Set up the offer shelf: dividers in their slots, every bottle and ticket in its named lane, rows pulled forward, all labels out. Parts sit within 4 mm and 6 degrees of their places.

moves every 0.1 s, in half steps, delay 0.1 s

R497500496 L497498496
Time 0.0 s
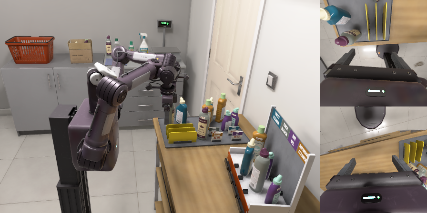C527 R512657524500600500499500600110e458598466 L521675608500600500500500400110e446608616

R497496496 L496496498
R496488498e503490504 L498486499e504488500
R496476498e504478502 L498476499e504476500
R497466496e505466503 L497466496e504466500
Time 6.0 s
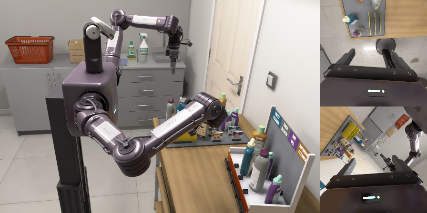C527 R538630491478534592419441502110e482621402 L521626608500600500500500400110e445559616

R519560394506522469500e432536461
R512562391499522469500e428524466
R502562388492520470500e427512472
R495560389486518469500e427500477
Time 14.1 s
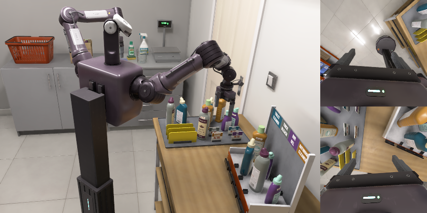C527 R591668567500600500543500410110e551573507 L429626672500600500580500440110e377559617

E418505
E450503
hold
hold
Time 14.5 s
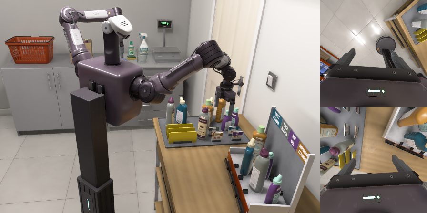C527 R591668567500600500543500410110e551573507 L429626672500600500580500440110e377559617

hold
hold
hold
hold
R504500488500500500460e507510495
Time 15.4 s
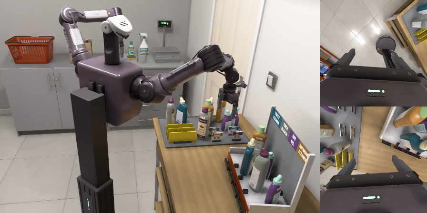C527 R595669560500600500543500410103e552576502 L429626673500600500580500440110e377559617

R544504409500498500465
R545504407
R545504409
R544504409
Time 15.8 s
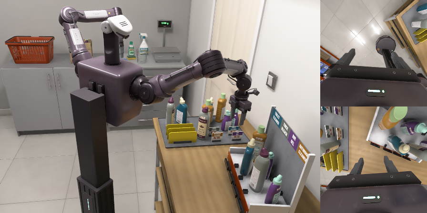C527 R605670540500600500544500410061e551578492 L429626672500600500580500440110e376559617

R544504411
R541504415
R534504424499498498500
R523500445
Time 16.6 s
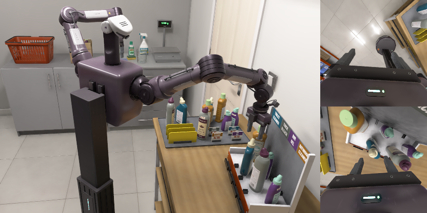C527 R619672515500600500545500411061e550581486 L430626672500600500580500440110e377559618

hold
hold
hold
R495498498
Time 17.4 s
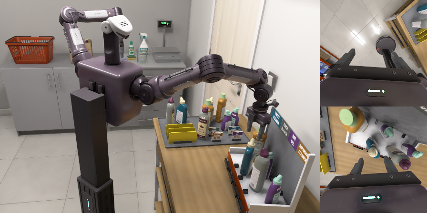C527 R618672515500600500545500410061e550580486 L430626672500600500580500440110e377559618

hold
R496510501
R497522503501500502500
R496538501
R496548501
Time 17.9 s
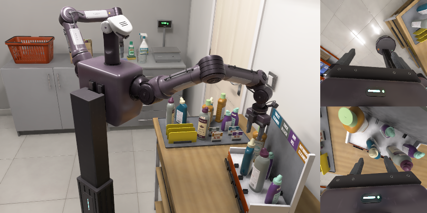C527 R618674515500600500545500411061e551582486 L429626672500600500580500440110e377559618

R496548500
R497542497
R496532500
R496520500
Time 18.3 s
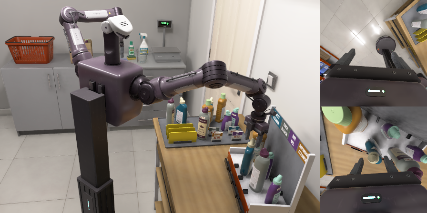C527 R618685515499600500545501410061e554587485 L430626672500600500580500440110e377559618

R496508500
R496500500
hold
hold
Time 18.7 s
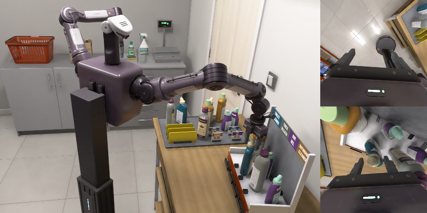C527 R618688515499600500545500410061e555588485 L430626672500600500580500440110e377559618

R497498499499500498471
hold
hold
hold
hold
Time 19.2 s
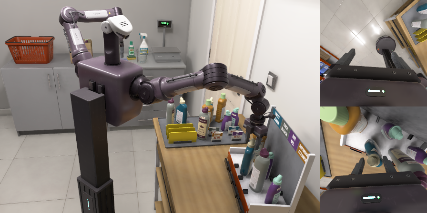C527 R618688515500600500544500410048e554588485 L430626672500600500580500440110e377559618

hold
R496494500
R496484500
R496470500500502500500
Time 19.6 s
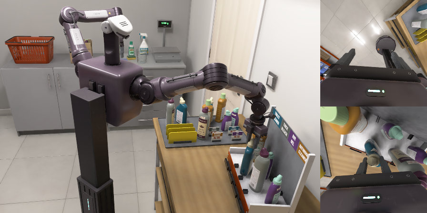C527 R618688515500600500545500410036e554588485 L430626672500600500580500440110e377559618

R496460500500508500500
R494458500500516500500
R495466504502524499500
R498478505500532500500
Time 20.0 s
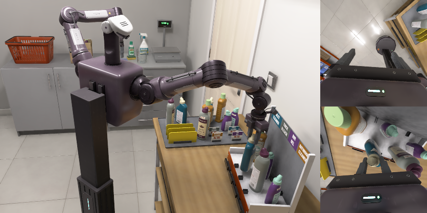C527 R618681516500600500537500407036e553586485 L430626672500600500580500440110e377559617

R498486505499538498500
R498488505499538498500
R495488509500538500500
R493488509500538500500
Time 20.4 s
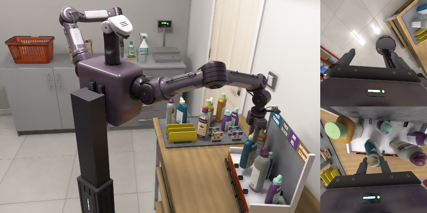C527 R619679517500600500509500400036e553586485 L430626672500600500580500440110e377559618

R490488508500538500500
R491490510500538500500
R491492510500538500500e501496508
R491494510500536500500e500492511
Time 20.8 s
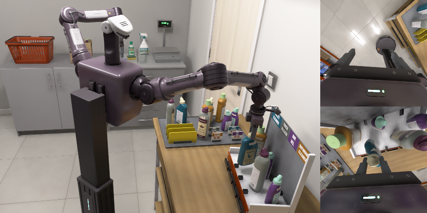C527 R618677519500600500480500402036e554588484 L430626672500600500580500440110e377559618

R491494510499536498500e503498507
R492494512499538498500
R492494512502538499500
R491494510502538499500e501490513
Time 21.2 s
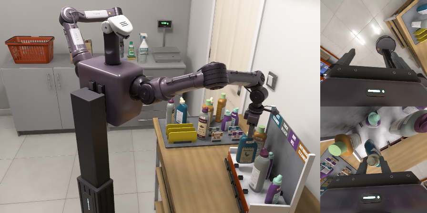C527 R617677522500600500453500412036e554588485 L430626672500600500580500440110e377559617

R491494510500538500500
R489492511500538500500
R490494513500538500500
R492496512500538500500e502490516
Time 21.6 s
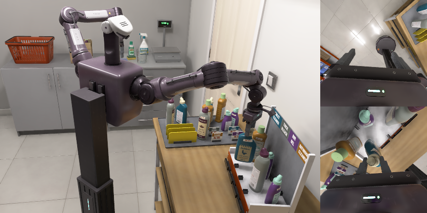C527 R616677525500600500429500430036e554587485 L430626672500600500580500440110e377559617

R491496510500538500500e502490516
R490494513500536500500e506502509
R490494513500536500500e507506506
R490494513500538500500e505504507
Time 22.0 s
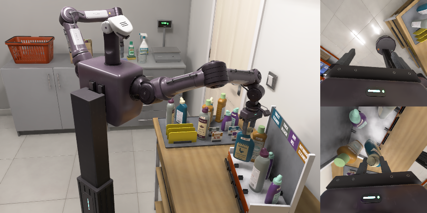C527 R615677528500600500412500453036e554587487 L430626672500600500580500440110e377559617

R489496511500538500500e503494512
R489496511500538500500e501490513
R490494513500538500500e504498509
R491494514500538500500e505504507
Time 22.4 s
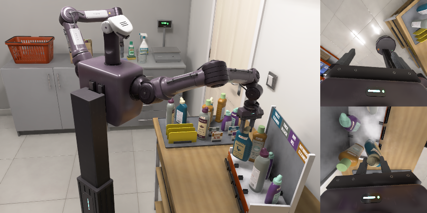C527 R613677530499600500402499480036e555586488 L430626672500600500580500440110e377559617

R492496512500538500500e504500509
R491496510500538500500e501492513
R489496511499538498500e500492511
R488496513499538498500e503500507
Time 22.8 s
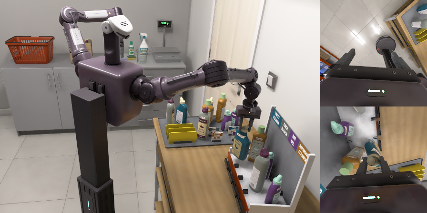C527 R612677533499600500400499510036e555587489 L430626672500600500580500440110e376559618

R488494513502536499500e505504507
R490496513503536501500
R492496512500536500500
R491496510500534500500e502496510
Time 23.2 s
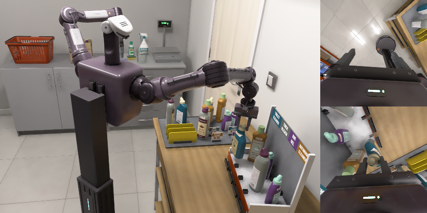C527 R611677536500600500407499537036e556587489 L430626672500600500580500440110e377559617

R490496508500524500500e501490513
R493494503500514500500e501490513
R494494502500508500500e500494511
Re501498508
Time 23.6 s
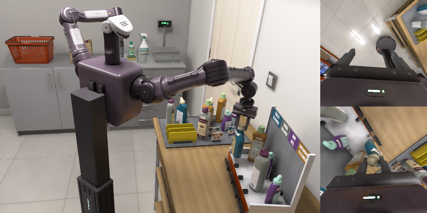C527 R610677538499600500415499552036e556586490 L430626672500600500580500440110e376559617

hold
hold
R499508498
R502520499499498498500
R502528499
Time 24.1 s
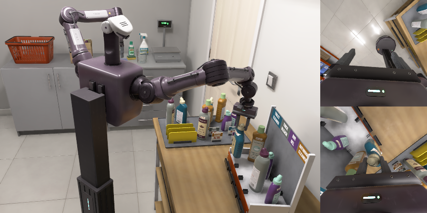C527 R611678538499600500415499553036e556587491 L430626672500600500580500440110e377559617

R500530500
R497526499
R497520499
R495514498
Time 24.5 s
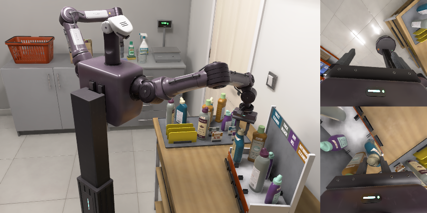C527 R612686538500600500415500552036e558590492 L430626672500600500580500440110e377559617

R495508498
hold
hold
hold
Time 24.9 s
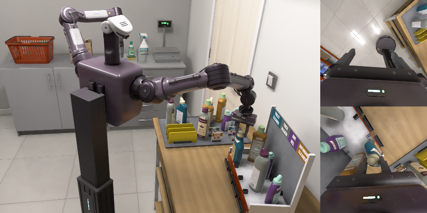C527 R611688538500600500415500552036e558591492 L429626672500600500580500440110e377559617

hold
R497496499
hold
hold
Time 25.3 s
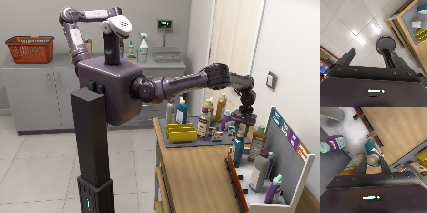C527 R612688538500600500415500552036e558591492 L430626672500600500580500440110e377559618

R496496500
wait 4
R496498500500500500519
hold
hold
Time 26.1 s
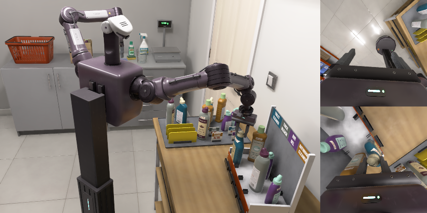C527 R612688538500600500415500552036e558591492 L430626672500600500580500440110e377559617

hold
R497498497
hold
R497494499
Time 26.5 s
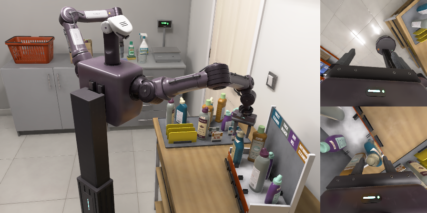C527 R611688538500600500415500552055e558591492 L430626672500600500580500440110e377559617

R497486499
R496474500
R495460498
R494448496
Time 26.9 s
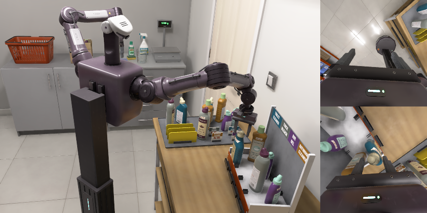C527 R612686538500600500415500552055e558590492 L430626672500600500580500440110e377559617

R495446493
R499450486
R505462464500504500500e483474496
R508472439500506500500e479476485
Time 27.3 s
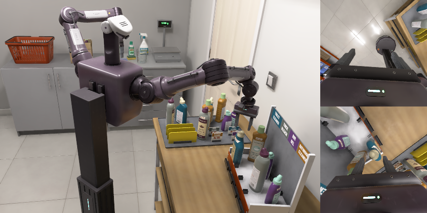C527 R612675537500600500415500552055e555586490 L429626672500600500580500440110e377559617

R512474418500506500500e479488474
R513476404500508500500e478484477
R516478399500508500500e476480484
R516478399499508498500e481484486
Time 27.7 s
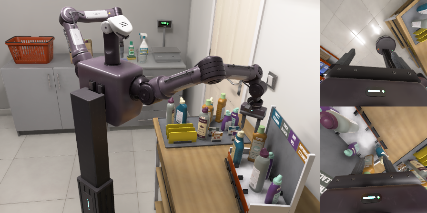C527 R615669520500600500417500556055e550581485 L429626672500600500580500440110e377559617

R515478402499508498500
R513480404498508501500
R513484409498508501500
R511486420499506498500
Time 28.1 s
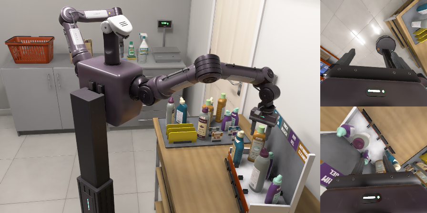C527 R619665498500600500421500561055e546579481 L429626672500600500580500440110e377559618

R506490444499504498500
R501492465
R498494484
hold
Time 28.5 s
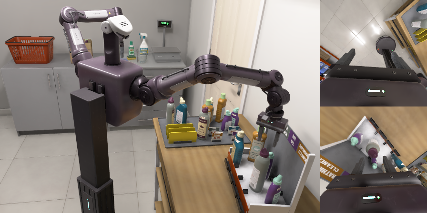C527 R621663485500600500423500564055e545579480 L430625672500600500580500440110e377559618

hold
hold
hold
R497500499
